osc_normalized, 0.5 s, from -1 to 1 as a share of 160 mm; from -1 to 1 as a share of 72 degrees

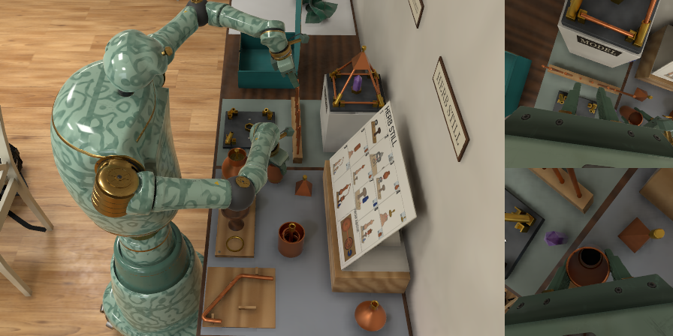R 448 161 59, 19 23 -96, 77 -64 0, 58. L 509 385 249, 38 4 -92, 11 -99 0, 30. Base. Camera 402 -1010 1400, -2 65 -76, 100 2 -1

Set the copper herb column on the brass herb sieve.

[-0.008, 0.000, 0.052, 0.000, 0.000, 0.000, 0.13, 0.021, -0.024, -0.010, 0.000, 0.000, 0.000, 0.45, 0.000, 0.000, 0.000]
